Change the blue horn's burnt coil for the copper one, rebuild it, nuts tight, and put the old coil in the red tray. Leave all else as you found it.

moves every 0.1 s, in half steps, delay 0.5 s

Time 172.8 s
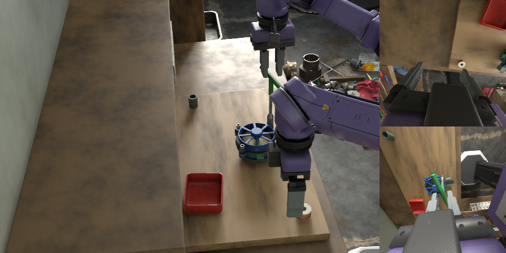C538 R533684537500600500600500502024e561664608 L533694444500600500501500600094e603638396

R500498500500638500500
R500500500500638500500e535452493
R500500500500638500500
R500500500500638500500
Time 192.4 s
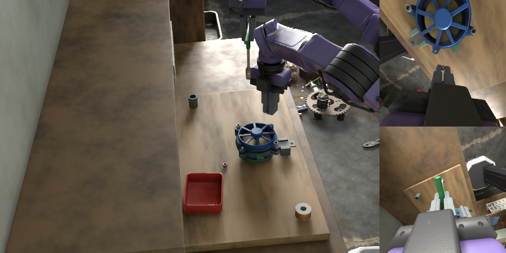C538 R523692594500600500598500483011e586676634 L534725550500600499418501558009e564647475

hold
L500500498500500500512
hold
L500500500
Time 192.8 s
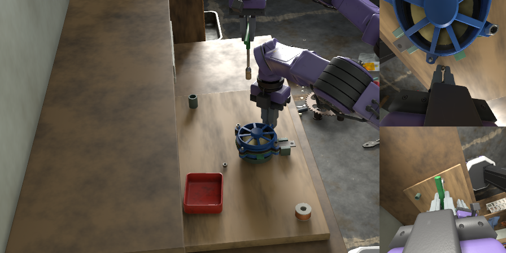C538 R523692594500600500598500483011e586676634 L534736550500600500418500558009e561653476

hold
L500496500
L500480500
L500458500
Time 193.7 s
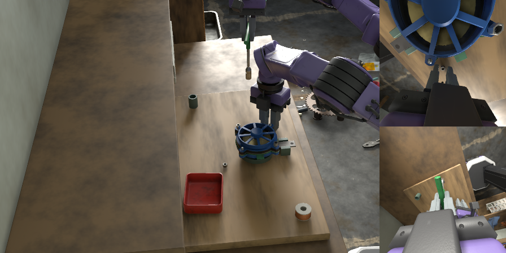C538 R523692594500600500598500483011e586676634 L534737550500600500418500558021e561653476

L500482467500542498500
L501490465500544500500
L504494467500544500500e484502460
L504494467500544500500e484504458
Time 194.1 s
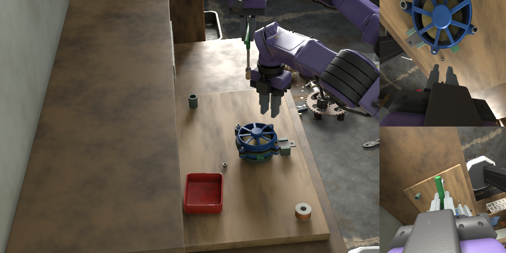C538 R523692594500600500598500483011e586675634 L534722550500600500419500559021e563648473

L501494465500544500500e484508460
L501492465500544500500e488506460
L501494465500544500500e488506462
L503492465500544498500e488508462
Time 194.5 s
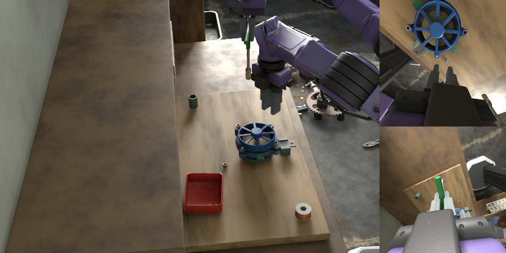C538 R523692594500600500598500483011e586675634 L535718545500600500435500576021e562646467

L501494465498544500500e488508462
L501494465500544500500e488510462
L501494465500544500500e491510463
L503494465500544498500e491512463
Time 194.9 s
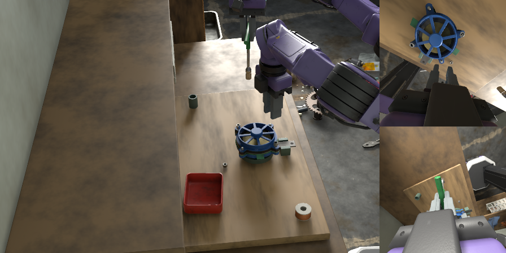C538 R523692594500600500598500483011e586676634 L535717539500600500458500591021e559647460

L503492465498544500500e493512463
L503494465498544500500
L501494465500544500500
L501494465500544498500
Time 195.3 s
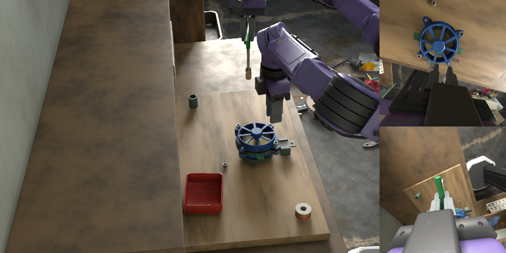C538 R523692594500600500598500483011e586675634 L535716533500600500484500599021e557648453

L501494465500544498500e493516465
L504494467498544500500e493518467
L502496467500544500500
L502500471500544500500
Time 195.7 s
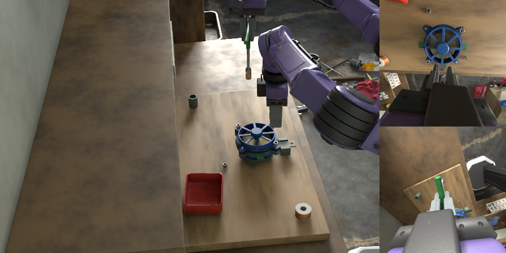C538 R523692594500600500598500483011e586675634 L536715527500600500511500599021e556650446

L501506475500542500500
L503514483500536500500
L500518490500530500500e490526490
L501516496
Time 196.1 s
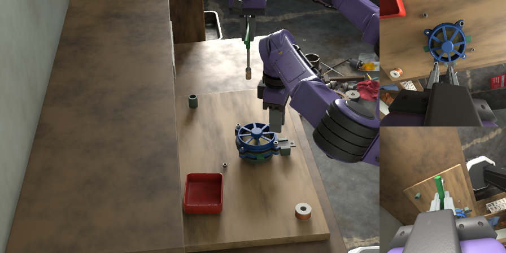C538 R523692594500600500598500483011e586675634 L536714521500600499537500593021e555653439

L500508498498508500500
hold
hold
L502508500500502500500
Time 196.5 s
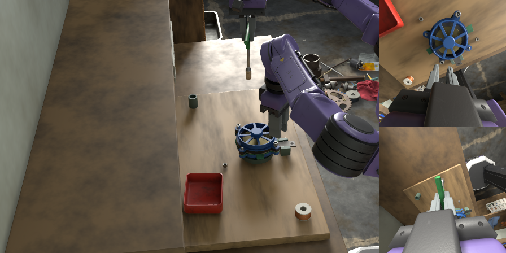C538 R523692594500600500598500483011e586675634 L536714516500600500560500580021e554656434

L502518500
L500526498502502500500
L500528498
L500528498
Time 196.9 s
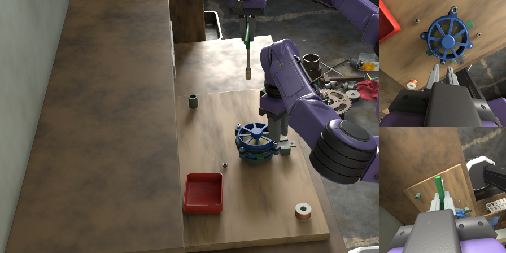C538 R523692594500600500598500483011e586675634 L536716515500600499566501575021e553658434

L502526498500502500500
L500516498
hold
hold
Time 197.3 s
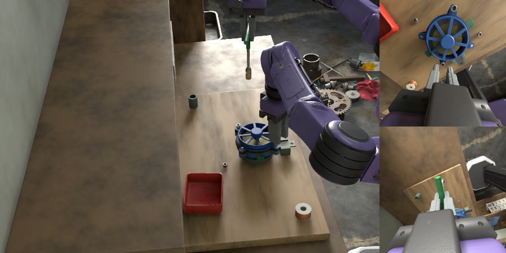C538 R523692594500600500598500483011e586675634 L536719516500600499567501575021e553659434

hold
L502500500502500500479
Le498508498
hold
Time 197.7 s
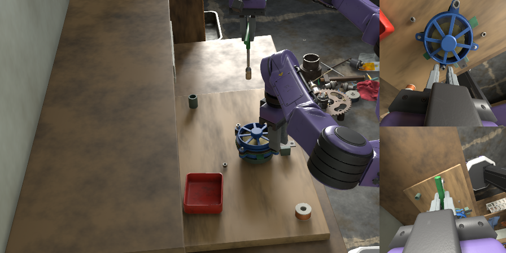C538 R523692594500600500598500483011e586675634 L536723515500600499567500574021e552661433

L500500500
L500500500500498500500
L500498500500492500500
L500494500500484500500
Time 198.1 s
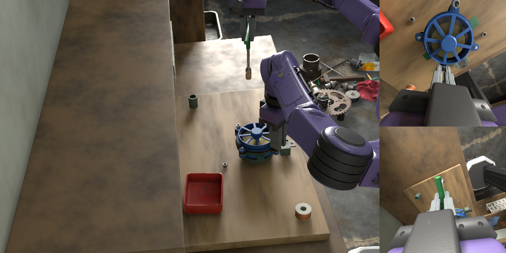C538 R523692594500600500598500483011e586675634 L536723515500600500567500574009e552662433

L500486500500482500500
L500480502500486500500
L502482500
L502490500
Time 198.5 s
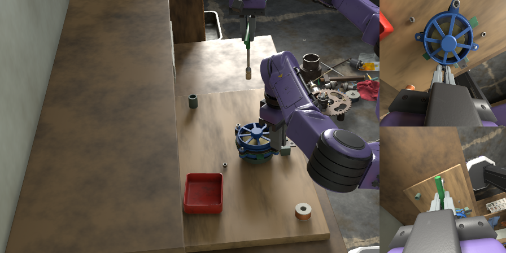C538 R523692594500600500598500483011e586675634 L536723515500600500567499574009e551663433

hold
hold
hold
hold
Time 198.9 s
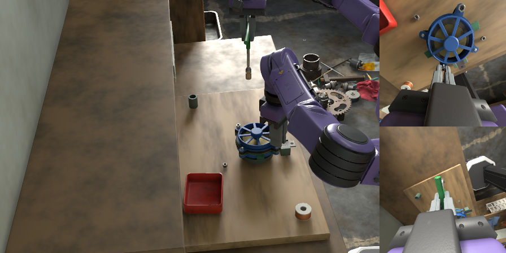C538 R523692594500600500598500483011e586675634 L536721515500600500560500580009e552660433

L510488498
L523478493e507488493
L549488488e509488482
L570512482498498500500e508496478
L564554485e497516484
L543582489
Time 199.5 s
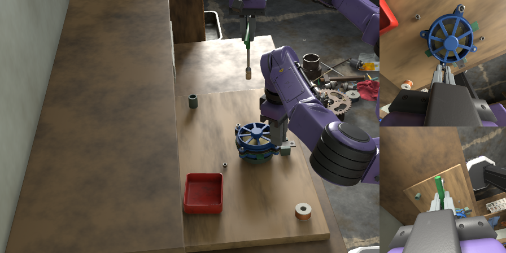C538 R523692594500600500598500483011e586675634 L536720515500600500559500580009e553659433

L518590496500500500500
L506578499
L500554500
L502536500e492524500
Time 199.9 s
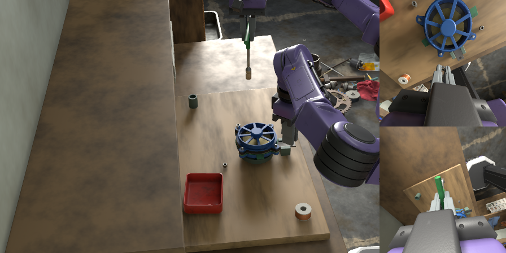C538 R523692594500600500598500483011e586675634 L545720513500600500559500581009e554657431

L500518500
hold
hold
hold
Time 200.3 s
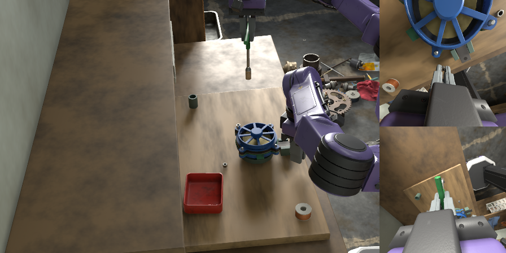C538 R523692594500600500598500483011e586675634 L548734513500600499559501581009e552663430

L500502498500500500512
hold
hold
hold
L500490500
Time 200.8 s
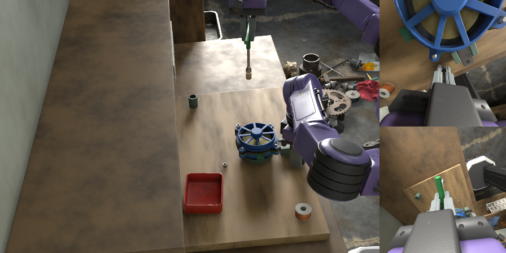C538 R523692594500600500598500483011e586676634 L548737513500600500559500581009e551666431

L500470500
L498442500
L495414503500502500500e516458497
L478406514e514460509
L453414532500504500500e504472530
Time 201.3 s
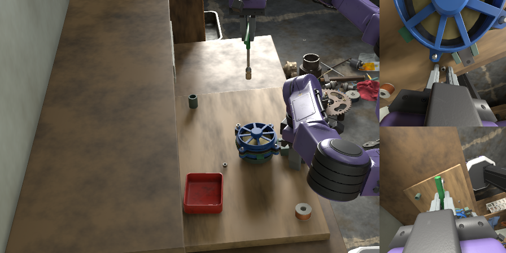C538 R523692594500600500598500483011e586676634 L548738513500600500559500581021e551666430

L428436547500506500500e494486554
L410456561500506500500e487500570
L401474565500506500500e485512580
L398482569500506500500e486520593
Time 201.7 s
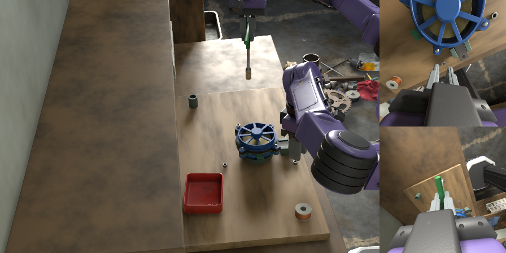C538 R523692594500600500598500483011e586675634 L548727513500600500559500581021e553661430

L399486567500506502500e489526596
L401490567500506502500e496528601
L417500555500506502500e499530588
L439516541
